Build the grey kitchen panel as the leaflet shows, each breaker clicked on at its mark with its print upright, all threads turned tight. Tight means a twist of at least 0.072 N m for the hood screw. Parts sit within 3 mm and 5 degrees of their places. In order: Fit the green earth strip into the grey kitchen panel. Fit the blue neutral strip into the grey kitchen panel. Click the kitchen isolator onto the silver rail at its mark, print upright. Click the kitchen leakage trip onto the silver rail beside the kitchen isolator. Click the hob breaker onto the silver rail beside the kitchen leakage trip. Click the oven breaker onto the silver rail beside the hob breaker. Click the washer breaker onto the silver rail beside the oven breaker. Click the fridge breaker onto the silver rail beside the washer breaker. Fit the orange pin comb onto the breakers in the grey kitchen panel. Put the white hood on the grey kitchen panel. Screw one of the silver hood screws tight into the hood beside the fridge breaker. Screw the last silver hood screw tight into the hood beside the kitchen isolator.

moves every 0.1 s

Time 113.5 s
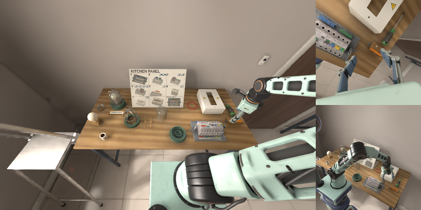C551 R625639344516597516566477571092e592520262 E500550

R536506518503536507512
R533513515498535510500e526529526
R528520513495533512506e529537529
R520524510494529511500e523535530
R514523507495526508500e515528526
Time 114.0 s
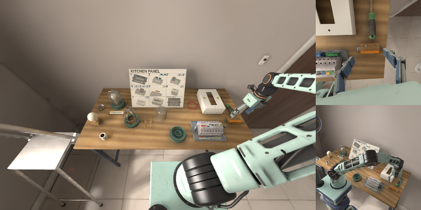C551 R639648351502600503598498519104e605536277 E500550

R507520503497521503500e508518517
R503517501499516500500
R501509501500509499500
R500503500
hold
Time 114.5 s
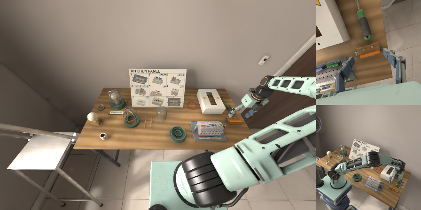C551 R641654352500600500600500499104e607542282 E500550

hold
R501513496500499500497
R502525493500498501500
R502526495
R501520498
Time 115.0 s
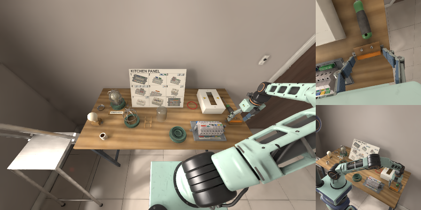C551 R641663350499600500600501500101e609545282 E500550

R500511500
hold
hold
R500499500500500500477
hold
R500500500
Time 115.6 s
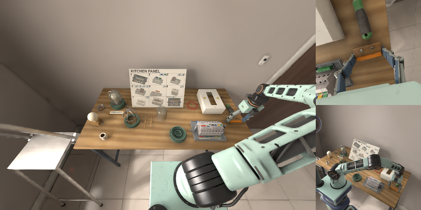C551 R641665350500600500600500500095e610547283 E500550

hold
hold
hold
hold
hold
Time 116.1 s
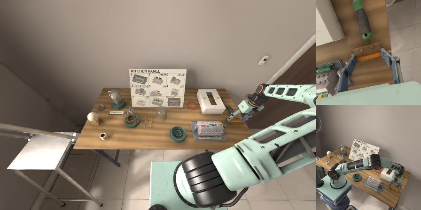C551 R641665350500600500600500500087e610547283 E500550

hold
hold
R499487500
R498473500501500499500
R490459499505500494500
R480453497509500491500e469450473
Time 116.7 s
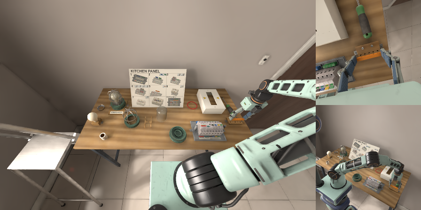C551 R641657350502600502600498500087e605538279 E500550

R472449496511500489500e458445470
R466453495511500490500e450448473
R456468494508499494500e452459482
R446484493e459471489
R442497492498500504500
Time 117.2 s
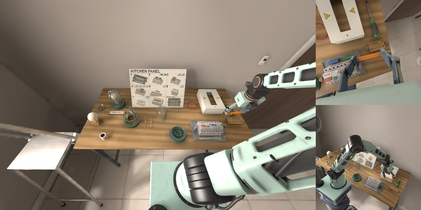C551 R619634347519596520598481499087e580513268 E500550

R444504491494500508500
R450510492489500512500
R458516494485500514500
R474522497488500511500
R489523499494500506500
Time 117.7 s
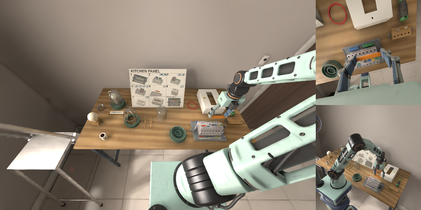C551 R595641342501600502600499500087e581515274 E500550

R496514499
R499505500
hold
hold
R500509500
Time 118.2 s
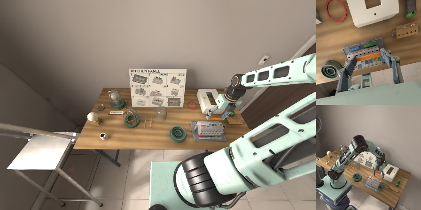C551 R594644342500600500600500500087e584517276 E500550

R500517500500499500500
R501518501e510509507
R500514501e509507506
R500511500e505505505
R500510500e503504505
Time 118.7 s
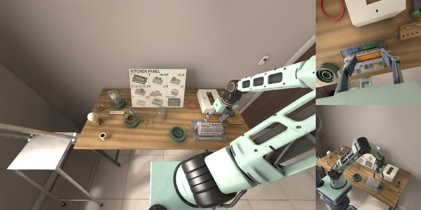C551 R594653342499600500600501501087e588521280 E500550

R500509500e503504504
R500508500e503504504
R500509500e503504502
R500508500e503503502
R500506500
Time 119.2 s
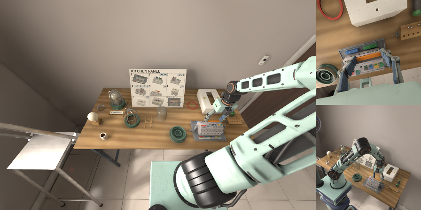C551 R594653343500600500600500501087e589521281 E500550

R500503500
R500500500
R500498500
hold
hold
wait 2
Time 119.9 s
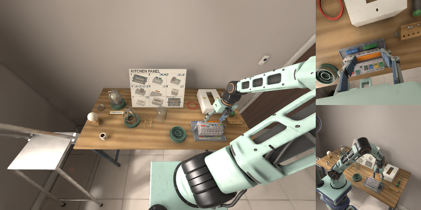C551 R594653342500600500600500501087e588521280 E500550

R500500500500500500510
hold
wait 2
R500500500
hold
hold
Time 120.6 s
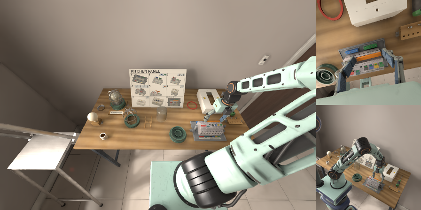C551 R594653342500600500600500501097e588521280 E500550

R500486500
R501470502501500499495
R506460514508500495500
R513457528515500490490e471478481
R519460540517500488500
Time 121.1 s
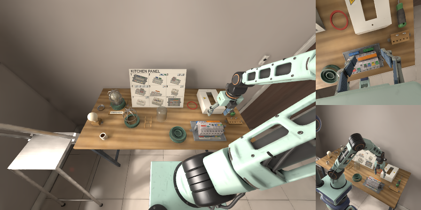C551 R597637349508599512600492501086e578513273 E500550

R523468548516500490492
R527481556511500493500
R528493558505500497492
R529502560499500502500
R528507556493500505495e540547546
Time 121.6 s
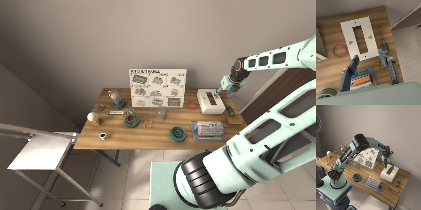C551 R611628378516595526599484499072e584519284 E500550

R522510543488500507500
R514512529486500508500
R510512522486500508500
R507517516489500506500
R505523510494500504500
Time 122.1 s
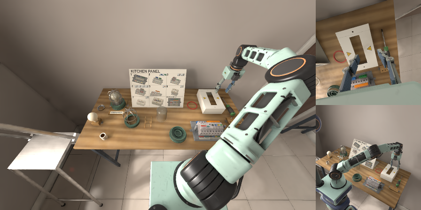C551 R618635395501600502600499502067e594547310 E500550

R503517504498501501500
R501506501
hold
hold
R502510497500500500497
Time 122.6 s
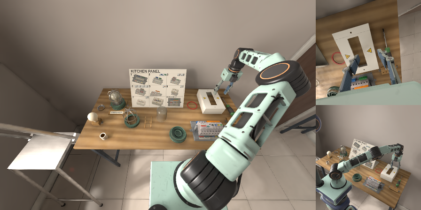C551 R619640396500600500600500501067e594551313 E500550

R502520494500500501496
R502524495
R501522497500500500500
R500518499
R500514500
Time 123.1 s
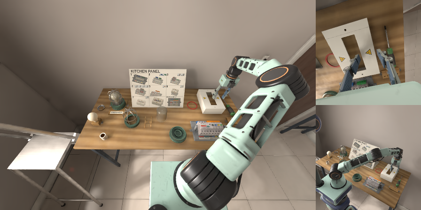C551 R619651394500600500600500501063e596555313 E500550

R500507500
R500502500
hold
R500500500500500500479
Re503503498
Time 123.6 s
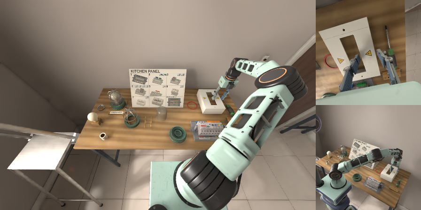C551 R619653394500600500600500501063e597555313 E500550

hold
hold
hold
hold
hold
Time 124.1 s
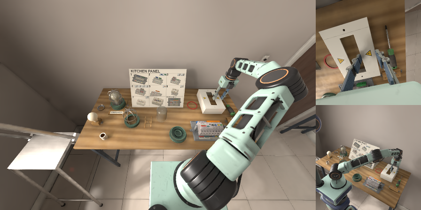C551 R619652394500600500600500501051e597556313 E500550

hold
R500487500
R499472498501497500500
R494457491503487498500
R489451483505477496500
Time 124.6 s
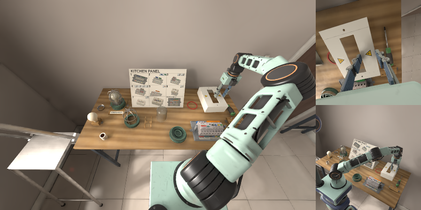C551 R619645393501600501600499505051e596548308 E500550

R486446478506470494500
R484448474505467494500e493456452
R480457469503466494500e491462451
R476468462501465494500e488465451
R471483455498466495500e487471455
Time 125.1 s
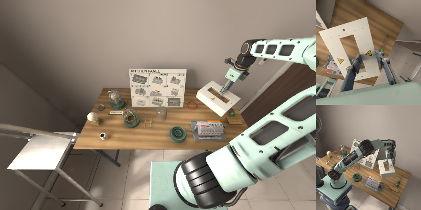C551 R610619379509599514579484560051e590523282 E500550

R469495451495467497500
R468503449492467500500
R469507451489468502500
R473512458488471504500e508503483
R479516468489475505500e515510491
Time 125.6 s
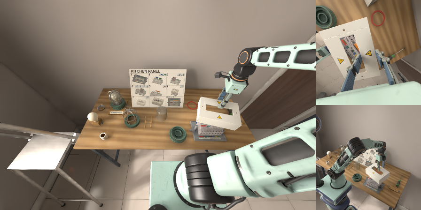C551 R593619351504600506523493597051e587516264 E500550

R488520480493480504500
R495521492496485503500
R497514498498492502500
hold
R499499500500500500500
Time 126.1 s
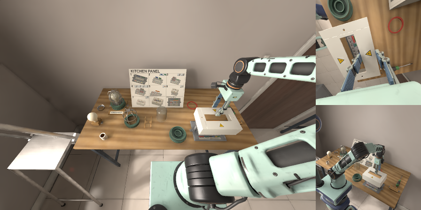C551 R589627345499600500500500600051e592521264 E500550

hold
R500501500
R499509500499499499500
R497519500
R498523500
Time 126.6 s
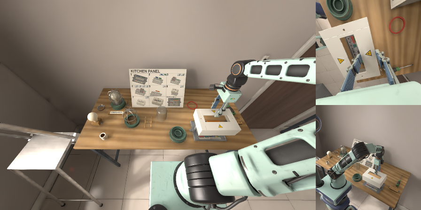C551 R588632345500600500499500600051e593522267 E500550

R499523500
R500523500
R500522500500499500500
R500518500
R500513499500500500500e506507504
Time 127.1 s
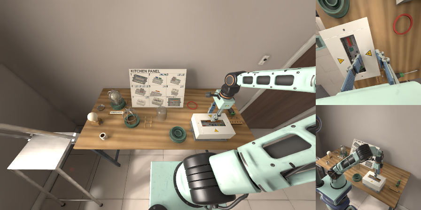C551 R588643345500600500498500600051e597526271 E500550

R500507500
R500502500
hold
hold
R500502499
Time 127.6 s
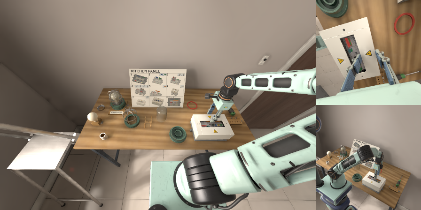C551 R588646345500600500498500600051e598527272 E500550

R500506499
R500506500
R500503500
R500501499
hold
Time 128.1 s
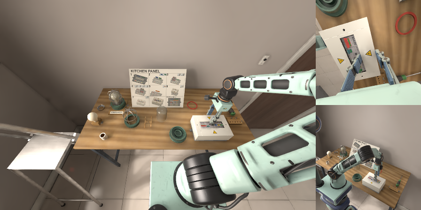C551 R588649345500600500498500600051e599528273 E500550

hold
hold
R500500500500500500510
R500500500500500500504
hold
hold
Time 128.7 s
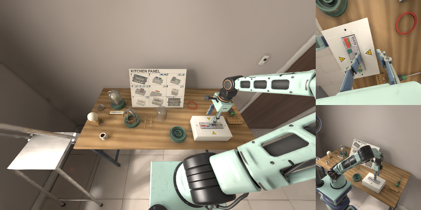C551 R588649345500600500498500600055e599528273 E500550

hold
hold
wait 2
R504487501501499499500
R511476503504496496491
R528476507511490490500
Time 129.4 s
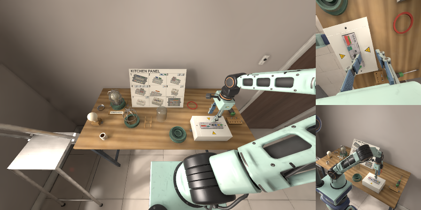C551 R590644345503600503496497600052e596525270 E500550

R546483511516483485485e490487470
R558490513511479486500e506502477
R561496514502478490488e521518490
R562505514494478496500e533534502
R559512512489479501492e538545513
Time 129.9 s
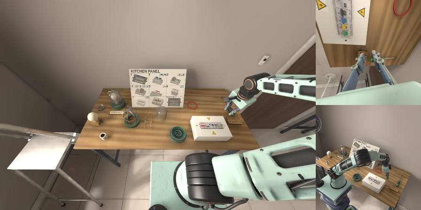C551 R617639352517596520462488592028e603530261 E500550

R549520509485481507500e537553525
R536527507484483510500e530555535
R520530503488486508500
R507527501494489504500
R501515500498494500500
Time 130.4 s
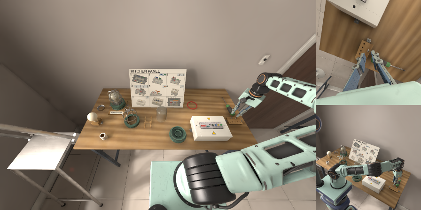C551 R637653356500600500433500575023e616555274 E500550

R500505501500498499500
hold
hold
R500511500500501500497
R499521500
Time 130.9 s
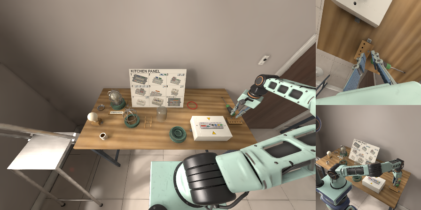C551 R637656356500600500432500574023e617556276 E500550

R499522500500500500495
R500516500
R500509499
hold
hold
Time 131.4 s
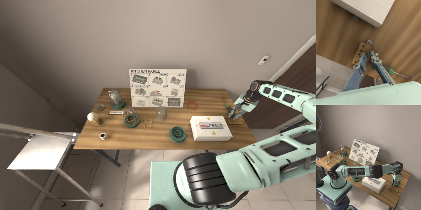C551 R637663356500600500432500574018e618559277 E500550

R500499500500500500483
hold
R500500501
hold
hold
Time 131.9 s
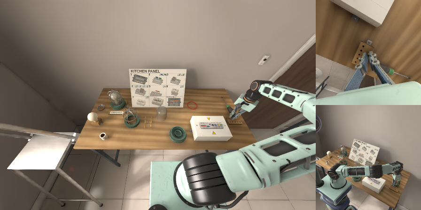C551 R637663356500600500432500574008e618559277 E500550

hold
hold
hold
R500486499e499495495
R499471498501500499500e496485490
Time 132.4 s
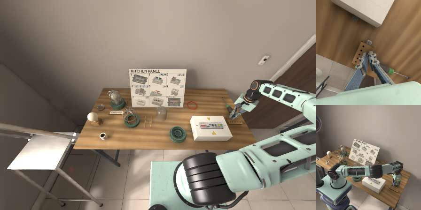C551 R637662356500600500432500574007e618558276 E500550

R494458494504499496500e491470479
R487450490507498494500e484457468
R480447483508497492500e478452461
R474453478506496493500
R466472471503496497500
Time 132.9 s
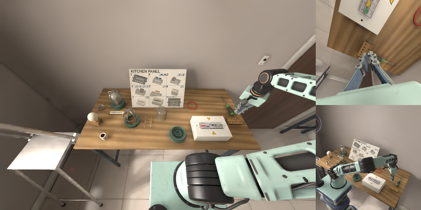C551 R629636349512599512429501571007e608536259 E500550

R459493465498497502500
R460507466493497507500
R467514472489497511500
R479521483491498510500e513515504
R491524492495499506500e514516506
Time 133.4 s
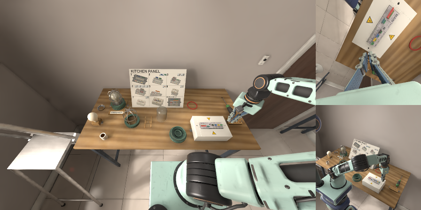C551 R611638333502600502426500567007e604532252 E500550

R497515497498499502500e508510505
R499505500
hold
hold
hold
R500502501
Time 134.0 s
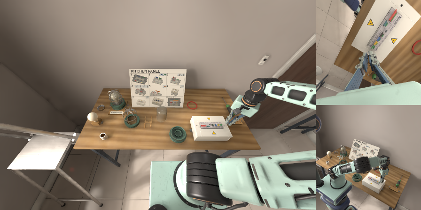C551 R610642332500600500425500566007e606534253 E500550

R500504501
R500505501
R500505501
R500505501
R500505500
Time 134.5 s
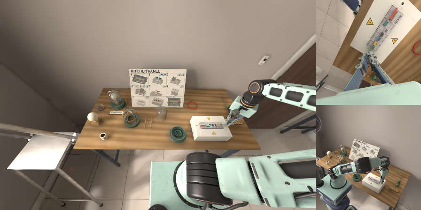C551 R610645333500600500425500566007e607535254 E500550

R500505500
R500505500
R500505500
R500505500
R500505500
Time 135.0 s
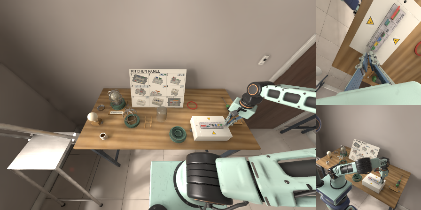C551 R610647333500600500425500566007e608536255 E500550

R500505500
R500505500
R500505500
hold
R500501501
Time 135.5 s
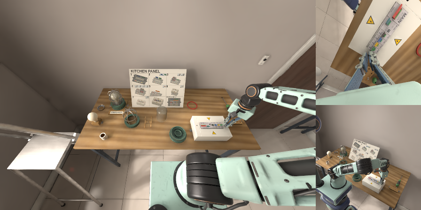C551 R610649333500600500425500566007e608537255 E500550

hold
hold
R500501501501524500500
R500501501501547500500
R500501501501556500500e487484511
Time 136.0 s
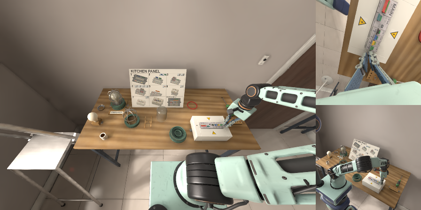C551 R610650333500600500452500588007e606534258 E500550

R500501501501557500500
R500501500501557500500
R499501500500556500500
R499501500500556500500e485486514
R499501500500556500500
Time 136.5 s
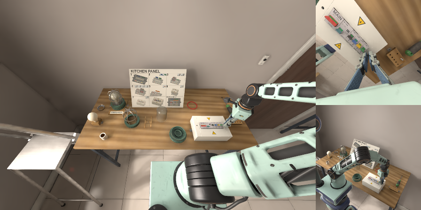C551 R610650333500600500554500584007e598525265 E500550

R499501500501556500500
R499501500501556499500e484489513
R499501500500556500500
R498501500500556500500
R498501499500556500500
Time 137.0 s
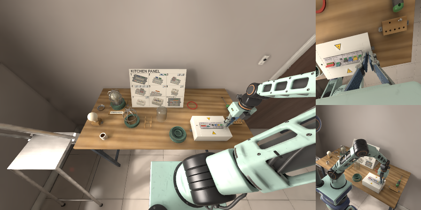C551 R610650333500600500600500494007e589519272 E500550

R498501499500557500500
R498501499500556500500e487494512
R498501500500556500500
R497501500500557500500
R497501500500553500510
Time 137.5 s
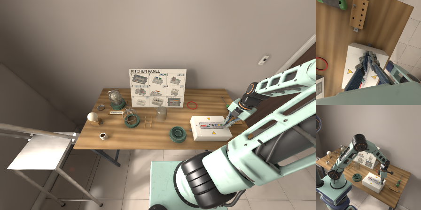C551 R610650333500600500542500409007e581516280 E500550

R497500500501532500505
R498501500500511500500
hold
R500499499500496500503
R500493500500477500500e504499489
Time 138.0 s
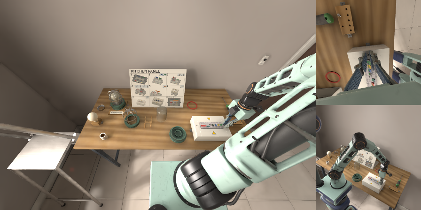C551 R610650333500600500517500401015e579515281 E500550

R500488500500457500500
R501488500500447501500
R500491500499446501500
R500496500499447500500e512504487
R500499500500446500500e514506486
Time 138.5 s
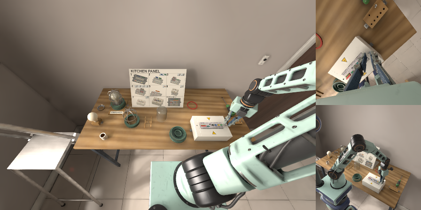C551 R610645333500600500589500454016e583515273 E500550

R500500499500446500500
R501501500499446500500
R500501501499446500500e517510487
R500501500499446501500
R501500499499446501500
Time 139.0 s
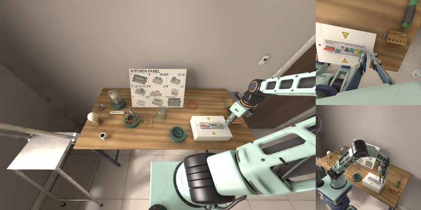C551 R610645333500600500585500552016e591520266 E500550

R501500501500446500500
R500502501500446500500e518514486
R500505500500447500500
R500507500499447500500
R500507500499450500500e518518490
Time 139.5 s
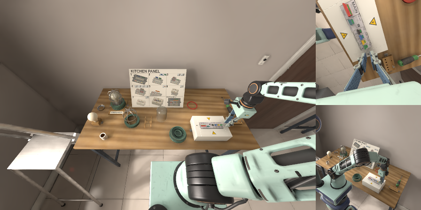C551 R610646333500600500501500600016e600528260 E500550

R500507500500468500500
R500506499500489500500
R499504500
hold
hold
